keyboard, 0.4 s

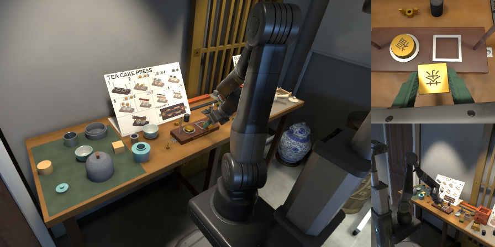R 158 586 868, -37 84 40, 74 0 68, 43. Base. Camera 1472, 4 56 83, 100 -7 0

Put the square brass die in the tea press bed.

> d8 f7 w22 e4 x10
